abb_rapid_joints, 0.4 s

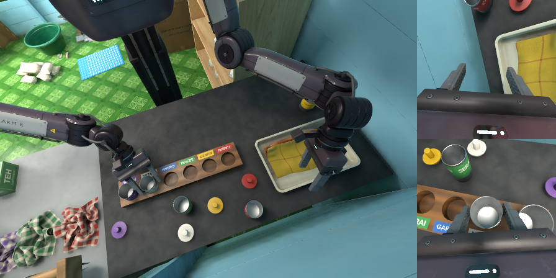R joints 39 59 -99 111 14 -44 75, 434 -173 60, 65 13 -75, 20 -98 0, 61. L joints 32 0 34 66 -57 -80 -89, 632 289 144, 35 -29 -89, -82 37 -44, 75. Torso joints 816. Base. Camera 654 14 693, -41 10 -91, 40 91 -8
T_ROB_R: MoveAbsJ [39.2,58.7,-99.0,111.1,13.9,-44.2,75.0], vmax, fine, tool0;
T_ROB_R: g_MoveTo 61.1;
T_ROB_L: MoveAbsJ [32.2,0.4,34.1,66.1,-57.5,-80.2,-89.5], vmax, fine, tool0;
T_ROB_L: g_MoveTo 75.1;
Set_torso [816.4];
Set_base [0.0,0.0,0.0];

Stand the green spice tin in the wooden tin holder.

T_ROB_R: MoveAbsJ [39.8,60.5,-97.8,114.0,12.0,-45.5,75.5], vmax, fine, tool0;
